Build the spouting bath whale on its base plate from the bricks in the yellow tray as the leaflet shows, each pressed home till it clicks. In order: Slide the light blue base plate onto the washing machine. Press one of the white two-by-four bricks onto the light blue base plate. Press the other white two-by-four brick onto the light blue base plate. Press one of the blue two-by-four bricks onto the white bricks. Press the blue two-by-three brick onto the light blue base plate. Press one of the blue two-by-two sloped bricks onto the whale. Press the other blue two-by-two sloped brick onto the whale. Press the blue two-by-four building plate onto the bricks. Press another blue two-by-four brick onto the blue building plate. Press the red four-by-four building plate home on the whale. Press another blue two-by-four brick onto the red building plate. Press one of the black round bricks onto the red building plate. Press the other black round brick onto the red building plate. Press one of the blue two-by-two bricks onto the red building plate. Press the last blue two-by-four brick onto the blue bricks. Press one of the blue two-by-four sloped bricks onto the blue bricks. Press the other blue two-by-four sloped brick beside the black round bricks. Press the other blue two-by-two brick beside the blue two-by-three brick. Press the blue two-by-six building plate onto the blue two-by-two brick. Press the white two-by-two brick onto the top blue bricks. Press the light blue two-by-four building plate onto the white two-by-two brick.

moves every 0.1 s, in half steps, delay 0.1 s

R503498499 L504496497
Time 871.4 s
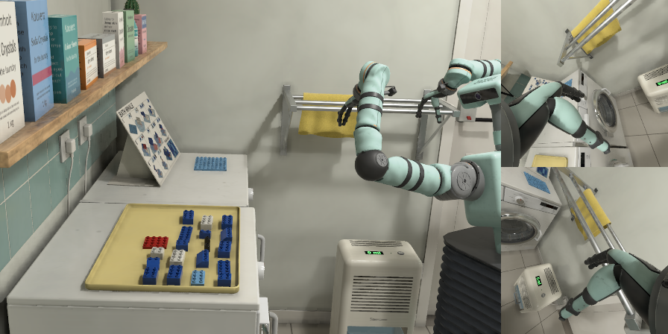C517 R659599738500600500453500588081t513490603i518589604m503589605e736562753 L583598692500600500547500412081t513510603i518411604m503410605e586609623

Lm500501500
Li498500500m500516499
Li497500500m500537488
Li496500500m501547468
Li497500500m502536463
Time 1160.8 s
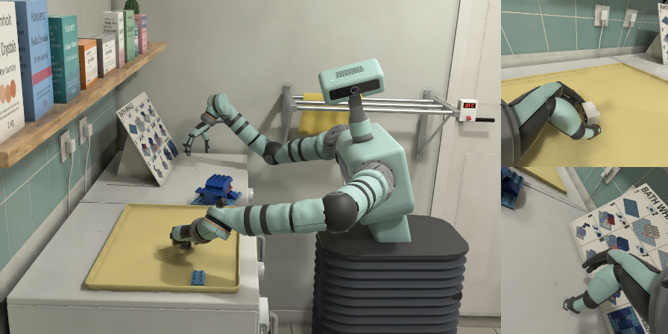C517 R453647776501600500414501448064t513501604i518578605m503578605e528646777 L459660599504570571600500495026t513487604i512434605m506463562e551615547

L502466492
L504458497
L503464499
L502480501
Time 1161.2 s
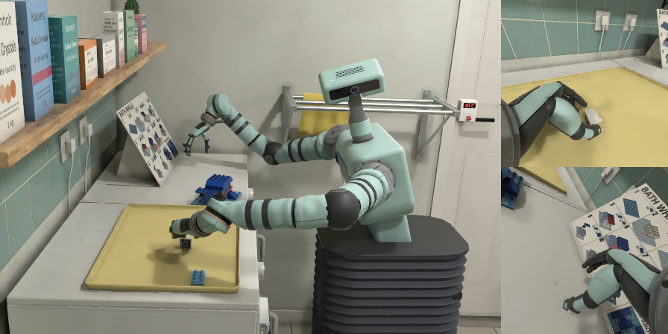C517 R453647776501600500414501448064t513501604i518578605m503578605e528646777 L459654598504570571600500495026t513487604i512434605m506463562e552612547

hold
hold
L504492509472500502500
L504486518446500504500
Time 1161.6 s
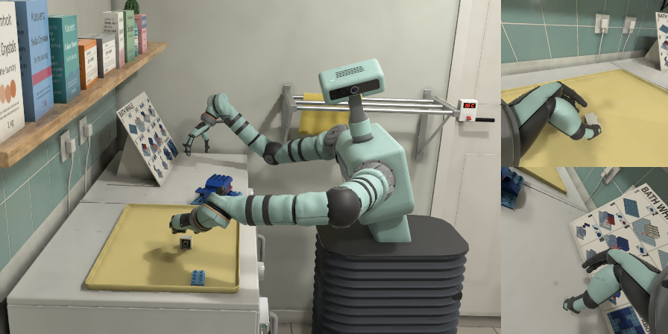C517 R453647776501600500414501448064t513501604i518578605m503578605e528646777 L459651598504570571600500495026t513487604i512434605m506463562e552611547

L503484520437500504500
L502486519436500503500
L502490519436500503500
L503494517436500503500
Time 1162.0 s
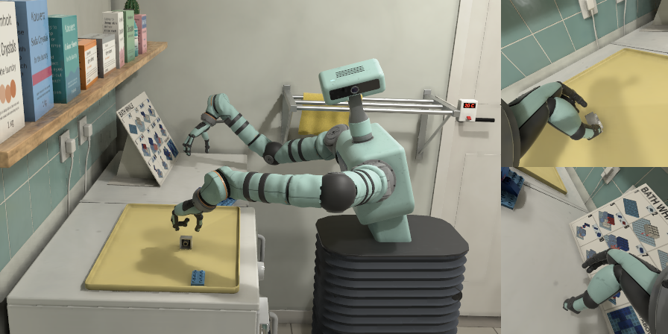C517 R453647776501600500414501448064t513501604i518578605m503578605e528646777 L460650601502594534600500495026t513487604i512434605m506463562e548603550

L503494517436500503500
L503496517436502503500
L503500517436502503500
L503502517436500503500e442484556
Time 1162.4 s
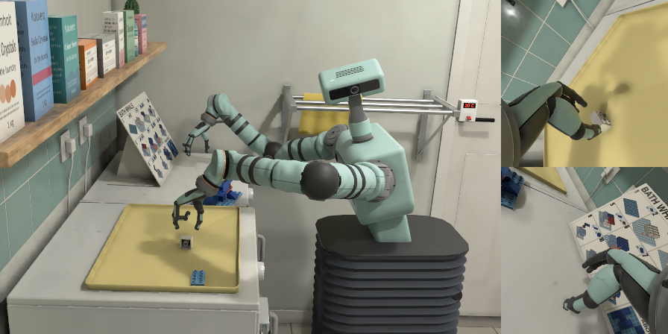C517 R453647776501600500414501448064t513501604i518578605m503578605e528646777 L459650603499599486600500495026t513487604i512434605m506463562e539599557

L503504515436500503500e440484566
L504506513436500503500
L504514509449500503500
L504516506466500501500
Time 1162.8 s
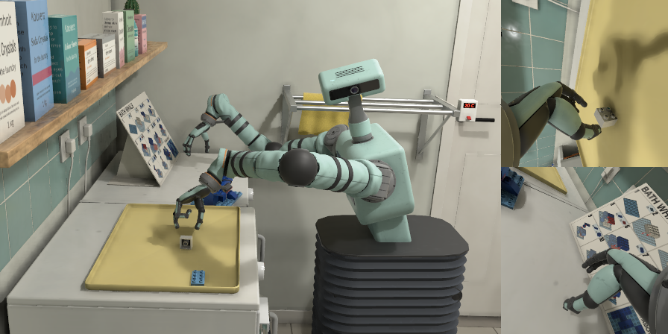C517 R453648776501600500414501448064t513501604i518578605m503578605e528647777 L459650604496581442600501495026t513487604i512434605m506463562e528595570

L504512502482500500500
L504504500494500499500
hold
L503498499
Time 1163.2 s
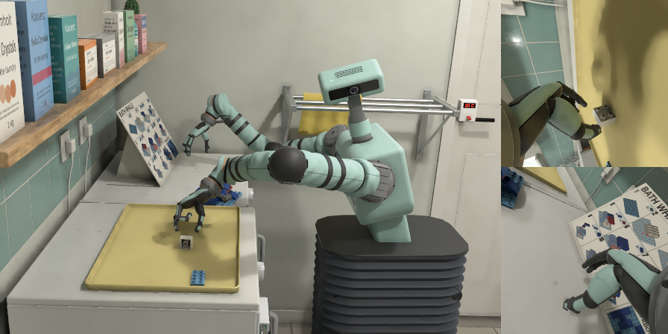C517 R453647776501600500414501448064t513501604i518578605m503578605e528646777 L459653605496571430600500495026t513487604i512434605m506463562e524596575

hold
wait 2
L504500497
hold
hold
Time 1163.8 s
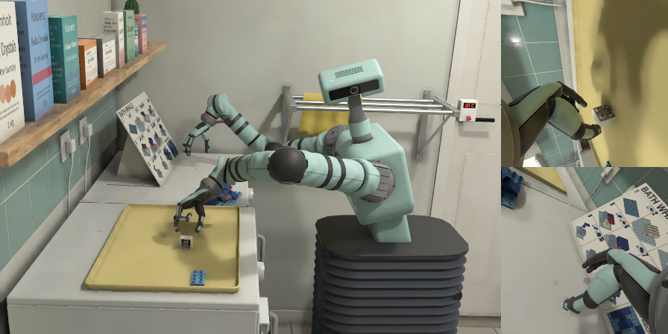C517 R453647776501600500414501448064t513501604i518578605m503578605e528646777 L459653605496571430600500494026t513487604i512434605m506463562e524596575

hold
L502512496500502500500
L502528492500504500500
L502528487
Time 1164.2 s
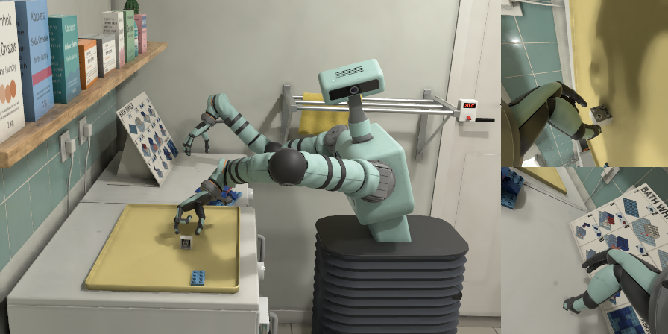C517 R453647776501600500414501448064t513501604i518578605m503578605e528646777 L459656604495571430600500493026t513487604i512434605m506463562e524597575

L501518485
L502508487
L502504492t500497500i500503500
Lt500491500i500508500
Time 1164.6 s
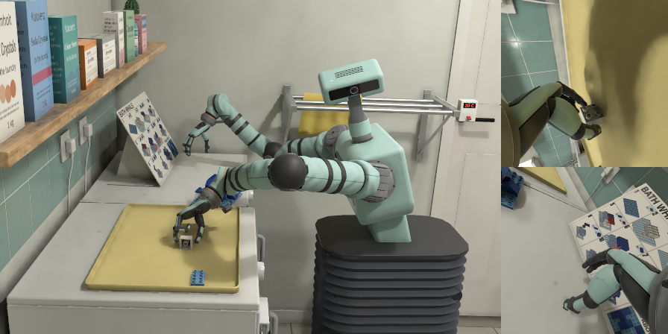C517 R453647776501600500414501448064t513501604i518578605m503578605e528646777 L459660602495571430600500493026t513487604i512434605m506463562e524600573

Lt500496500i500505500
Lt500494499i501506499m500500499
Lt501488498i502511497m500500497
Lt501481495i502518495
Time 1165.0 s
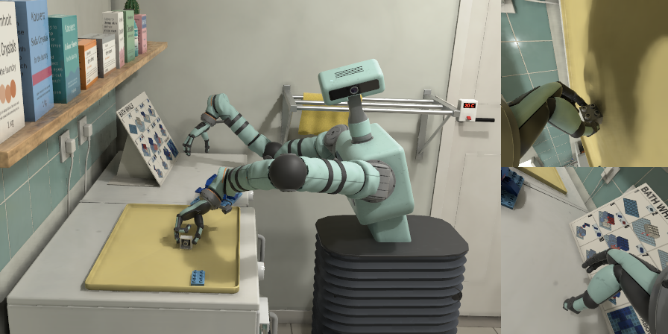C517 R453647776501600500414501448064t513501604i518578605m503578605e528646777 L459660602495571430600500493017t513482604i513440605m506463562e524600573

Lm500500497
Lm500500497
hold
Li503517495m500500497
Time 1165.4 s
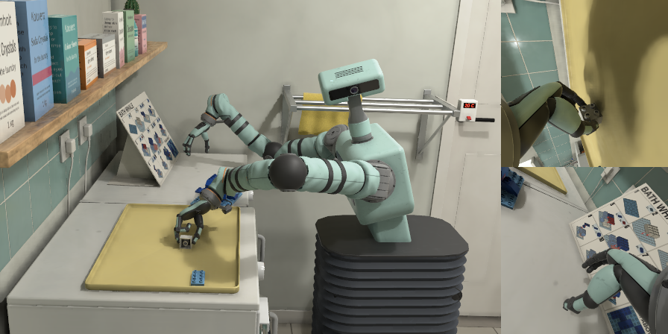C517 R453647776501600500414501448064t513501604i518578605m503578605e528646777 L459660602495571430600500493015t513480604i512441605m506463558e524600573

hold
hold
L504494497m500500498
L504486497
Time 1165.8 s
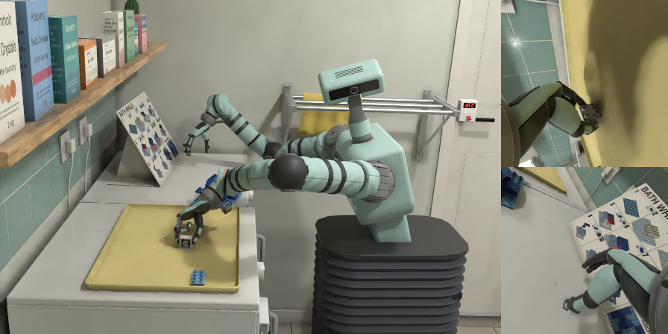C517 R453647776501600500414501448064t513501604i518578605m503578605e528646777 L459660602495571430600500493015t513480604i513441605m506463555e524600573

L503478499
L502466501t502483496m500499498
L503460499503500499500
L502470496523500498500
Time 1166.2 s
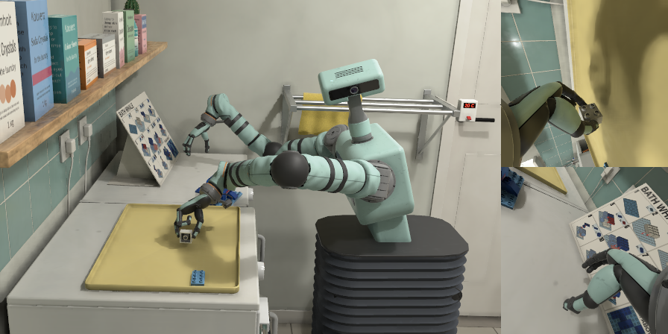C517 R453647776501600500414501448064t513501604i518578605m503578605e528646777 L459655602495571430600500493015t513480604i513441605m506463553e525598572

L502484492547500497500
L502492487558500496500
L502494487560500497500
L501496489558500496500
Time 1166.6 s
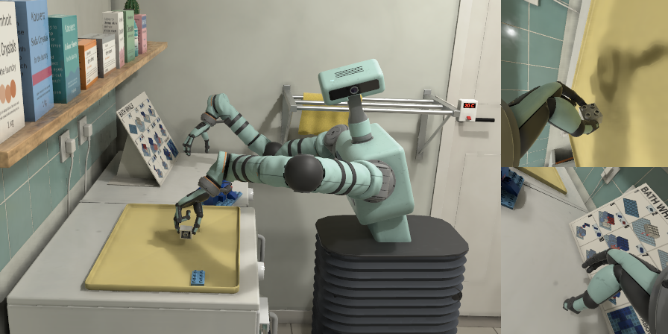C517 R453647776501600500414501448064t513501604i518578605m503578605e528646777 L459652601497591458600500493015t513480604i513441605m506462552e532598564

L503496490559500494500
L503496490561500495500e539510468
L501498489560500497500
L501498489560500497500
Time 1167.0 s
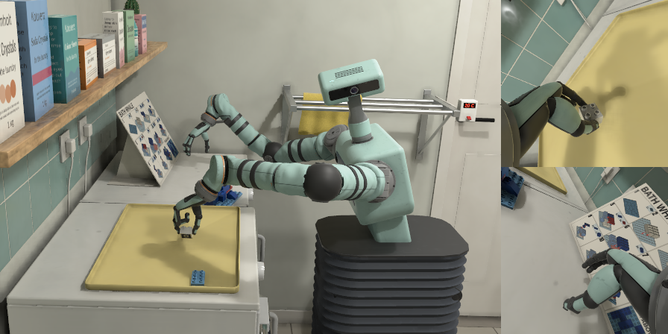C517 R453647776501600500414501448064t513501604i518578605m503578605e528647777 L459653601501600501600499492015t513480604i513441605m506462552e542600555

L503500490560500497500
L503500490560500497500
L501500489559500494500
L501502489559500494500
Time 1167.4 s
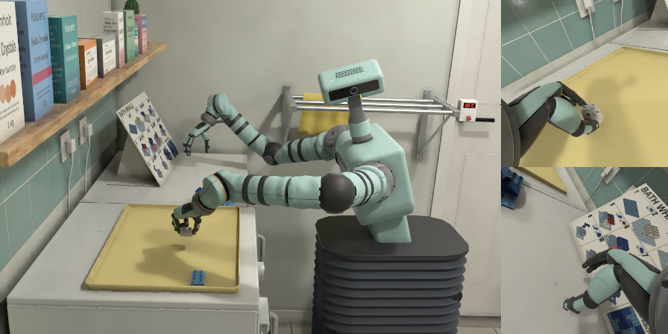C517 R453647776501600500414501448064t513501604i518578605m503578605e528647777 L459652600504590544600500492015t513480604i513441605m506462552e549604550

L502506492555500497500
L501524494534498499500
L501542498513498500500e494544499
L504536502e491542500
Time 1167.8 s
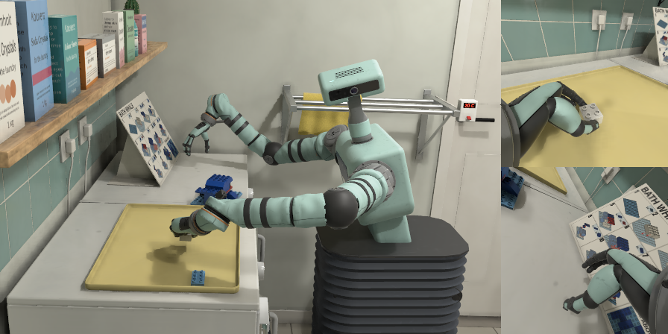C517 R453647776501600500414501448064t513501604i518578605m503578605e528647777 L459656599505571570600500493015t513480604i513441605m506462552e551612547

L504522502
L502510501
L502500501
hold
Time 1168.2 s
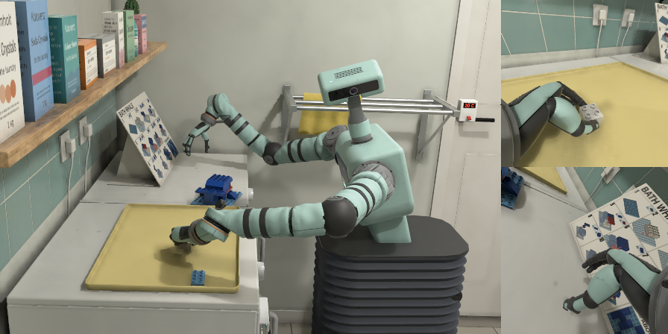C517 R453647776501600500414501448064t513501604i518578605m503578605e528647777 L459661599505571571600500493015t513480604i513441605m506462552e551617547

hold
hold
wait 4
L501496503
hold
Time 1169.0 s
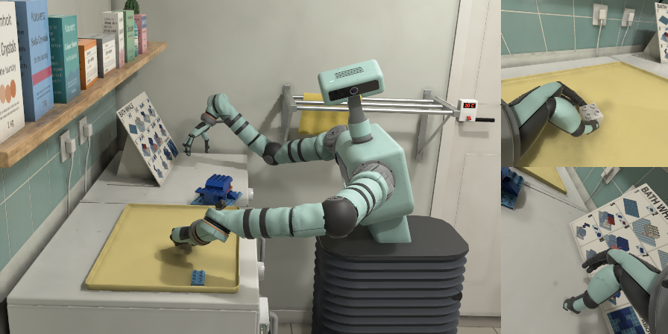C517 R453647776501600500414501448064t513501604i518578605m503578605e528647777 L459661599505571571600500493015t513480604i513441605m506462552e551617547

L502496501
hold
Lt501487497i502513497
Lt500496499i500504499
Lt500501500i500499500
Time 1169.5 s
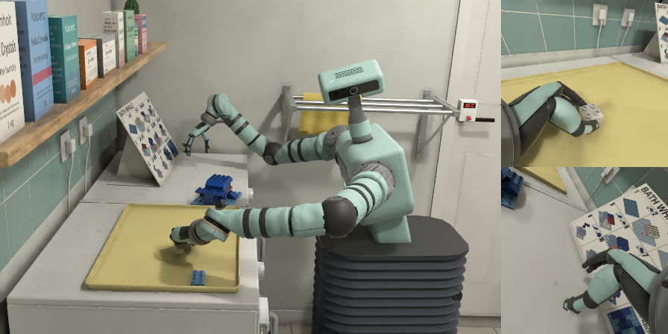C517 R453647776501600500414501448064t513501604i518578605m503578605e528647777 L459661599505571571600500493016t513480604i513441605m506462552e550617547

Lt500501500i500499500
Lt500502500i500498500
Lt500502500i500498500
Lt500506500i500495500m500500502
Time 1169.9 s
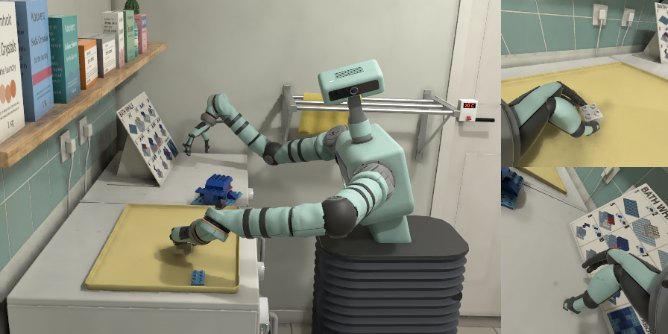C517 R453647776501600500414501448064t513501604i518578605m503578605e528647777 L459661599505571571600500493019t513482604i513438605m506462552e550617547

Lm500501505
Li500497500m500502506
Lm500501506
Lm500500505
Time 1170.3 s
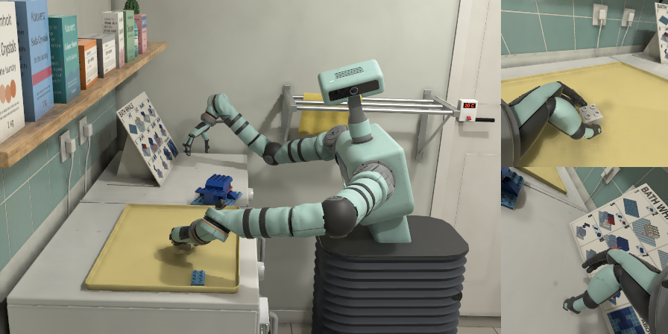C517 R453647776501600500414501448064t513501604i518578605m503578605e528647777 L459661599505571571600500493026t513487604i513434605m506464558e550617547

hold
hold
hold
L503494499m499500501
L503482495
